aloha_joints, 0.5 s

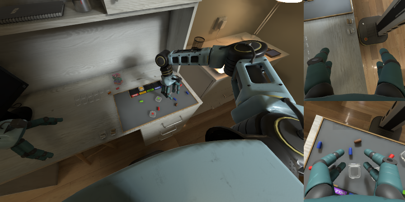R joints 90 46 -110 87 101 -96 -70, 421 -284 57, -43 -16 -89, -34 94 0, 45, tips 19 -31 131, 19 30 131, -19 31 131, -19 -30 131. L joints 119 95 -118 124 -68 83 -161, 346 294 164, -7 -42 -91, -99 17 -1, 112, tips 19 66 131, 19 -66 131, -19 -66 131, -19 66 131. Torso joints 625. Base. Head -22 57. Camera 118 -26 562, 50 -20 -84, -37 -93 0
[2.077, 1.650, -2.056, 2.157, -1.182, 1.455, -2.813, 1.00, 0.019, 0.066, 0.131, 0.019, -0.066, 0.131, -0.019, -0.066, 0.131, -0.019, 0.066, 0.131, 1.578, 0.807, -1.922, 1.523, 1.756, -1.673, -1.228, 0.40, 0.019, -0.031, 0.131, 0.019, 0.030, 0.131, -0.019, 0.031, 0.131, -0.019, -0.030, 0.131, 0.625, 0.000, 0.000, 0.000, -0.383, 0.996]

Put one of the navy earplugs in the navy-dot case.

[2.064, 1.648, -2.046, 2.155, -1.182, 1.451, -2.815, 1.00, 0.019, 0.066, 0.131, 0.019, -0.066, 0.131, -0.019, -0.066, 0.131, -0.019, 0.066, 0.131, 1.622, 0.916, -1.951, 1.639, 1.758, -1.722, -1.241, 0.05, 0.019, -0.008, 0.127, 0.019, 0.001, 0.124, -0.019, 0.002, 0.124, -0.019, -0.002, 0.125, 0.626, 0.000, 0.000, 0.000, -0.382, 0.996]
